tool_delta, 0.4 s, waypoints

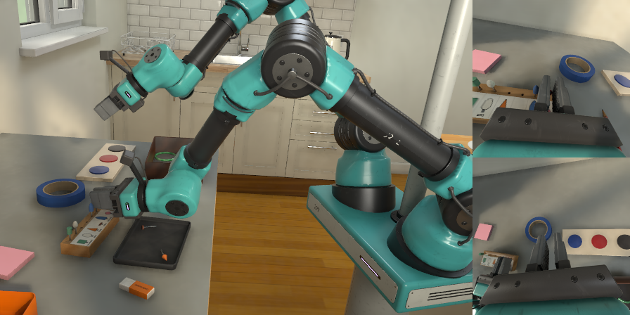R -312 302 1028, -76 64 -10, -13 0 99, 13. L -274 448 840, -98 17 12, 12 0 99, 9. Camera 509, 3 37 93, 100 -7 0

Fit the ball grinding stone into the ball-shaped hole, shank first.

R500500500500500500500 L502500497500499500504
